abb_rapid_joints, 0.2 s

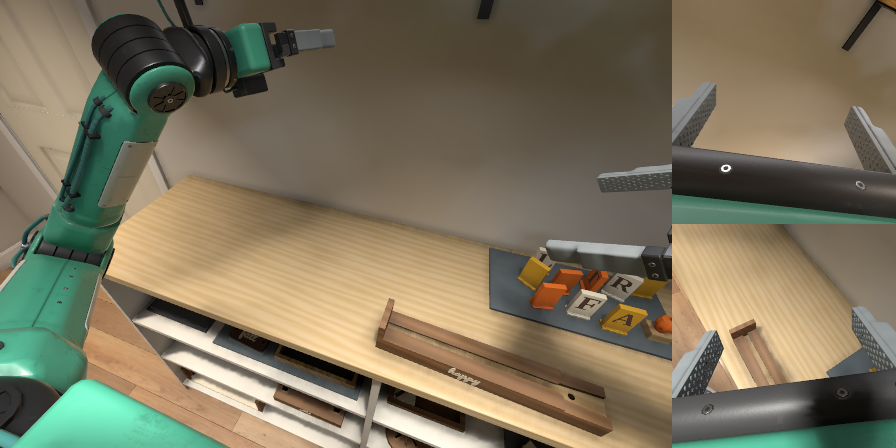R joints 65 45 -24 137 -96 86 10, 455 -129 393, 49 66 -57, 87 -45 23, 110. L joints 56 51 -15 131 48 -70 -127, 577 259 494, 93 -35 -7, -31 -89 32, 110. Torso joints 655. Base. Camera 133 30 594, 70 27 -66, 35 -94 0
T_ROB_R: MoveAbsJ [64.7,45.1,-24.4,137.0,-95.6,85.7,10.3], vmax, fine, tool0;
T_ROB_R: g_MoveTo 110.0;
T_ROB_L: MoveAbsJ [56.1,50.5,-14.7,131.3,48.4,-70.4,-127.1], vmax, fine, tool0;
T_ROB_L: g_MoveTo 110.0;
Set_torso [655.2];
Set_base [0.0,0.0,0.0];

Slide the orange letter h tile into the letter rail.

T_ROB_R: MoveAbsJ [64.8,46.5,-26.3,131.0,-95.9,87.9,7.6], vmax, fine, tool0;
Set_base [0.0,0.1,0.0];
